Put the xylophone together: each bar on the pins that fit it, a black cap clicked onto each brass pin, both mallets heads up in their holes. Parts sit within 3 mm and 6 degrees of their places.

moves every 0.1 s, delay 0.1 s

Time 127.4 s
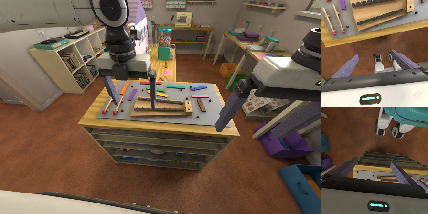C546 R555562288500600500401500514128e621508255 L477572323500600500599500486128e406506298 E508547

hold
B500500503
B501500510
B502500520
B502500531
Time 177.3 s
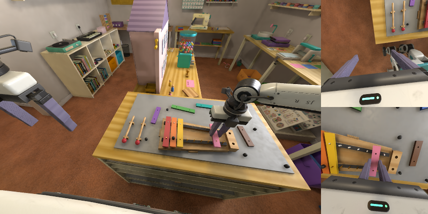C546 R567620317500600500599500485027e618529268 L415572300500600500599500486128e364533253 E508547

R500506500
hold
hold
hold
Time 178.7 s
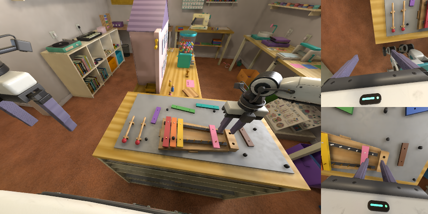C546 R578614318500600500599500489045e623527262 L415572300500600500599500486128e364533253 E508547

R547500504500497500500
R547503505500497500500
R545508505501497499500
R539516504501496499500
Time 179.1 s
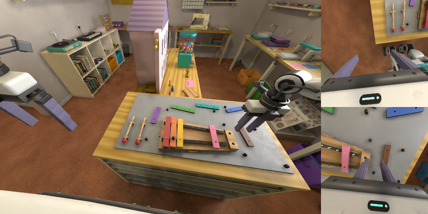C546 R602614321499600500600501494045e628529253 L415572300500600500599500486128e364533253 E508547

R531520503
R519519502500498499500
R508515501e499502502
R501509500e499500502
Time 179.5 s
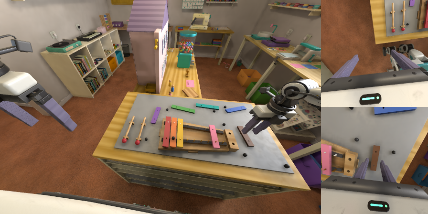C546 R613623322500600500600500498045e629533252 L415572300500600500599500486128e364533253 E508547

Re499498502
R500500500
hold
R500501500
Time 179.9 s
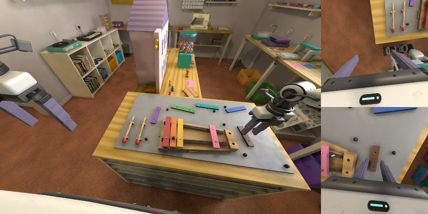C546 R613624322500600500600500498045e629532252 L415572300500600500599500486128e364533253 E508547

R500506501
R499512501
R499515500
R500513500
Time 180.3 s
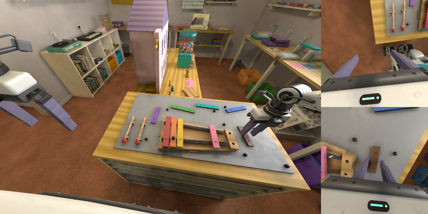C546 R613627322500600500600500498045e628533253 L415572300500600500599500486128e364533253 E508547

R500508500
hold
hold
R500500500500500501460
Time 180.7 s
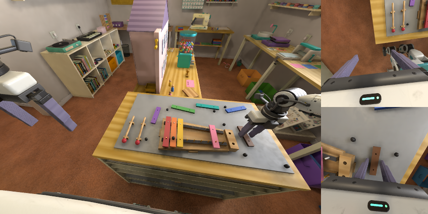C546 R613630322501600500600499498045e628535254 L415572300500600500599500486128e364533253 E508547

R500500500500500501460
R500500500500500500460
hold
hold
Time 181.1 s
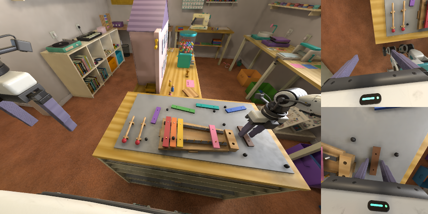C546 R613630322500600500600500498037e628535254 L415572300500600500599500486128e364533253 E508547

R500500500500500500473
hold
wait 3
R500492500
R498483500
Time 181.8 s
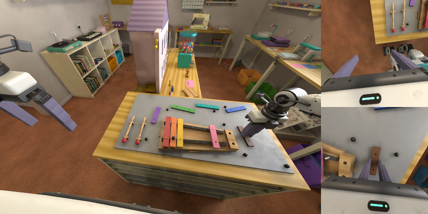C546 R613630322500600500600500498027e628535254 L415572300500600500599500486128e364533253 E508547

R490475498500502500500
R479469496500503500500
R468469495499503500500
R460473494499504500500
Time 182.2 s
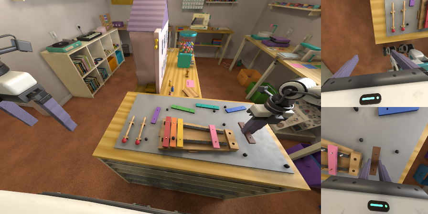C546 R606618321500600501600500495027e629531252 L415572300500600500599500486128e364533253 E508547

R455483493499504500500
R452492492500504500500
R453499493500504501500e490493516
R458503493500503501500
